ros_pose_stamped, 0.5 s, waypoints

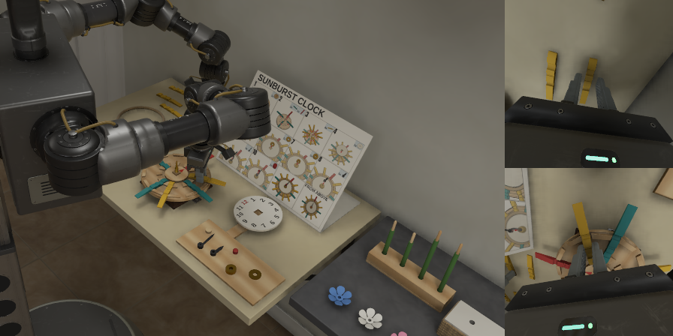R 458 36 56, 8 9 -99, -64 -76 -12, 13. L 599 294 27, 0 0 -100, 91 42 0, 28. Base. Camera -76 -1122 1138, 40 66 -63, 89 -44 10
right_pose: {position: {x: 0.4579, y: 0.0358, z: 0.0564}, orientation: {x: -0.938, y: 0.341, z: -0.024, w: 0.058}}
right_gripper: {position: 0.0131}
left_pose: {position: {x: 0.5986, y: 0.2938, z: 0.0273}, orientation: {x: 0.540, y: 0.842, z: 0.000, w: 0.000}}
left_gripper: {position: 0.0277}
base: {forward: 0.0000, left: 0.0000, turn_left: 0.000}

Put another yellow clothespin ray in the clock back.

right_pose: {position: {x: 0.4565, y: 0.0343, z: 0.0518}, orientation: {x: -0.941, y: 0.337, z: -0.017, w: 0.041}}
right_gripper: {position: 0.0071}
left_pose: {position: {x: 0.5993, y: 0.2941, z: 0.0153}, orientation: {x: 0.537, y: 0.843, z: 0.001, w: 0.001}}
left_gripper: {position: 0.0077}
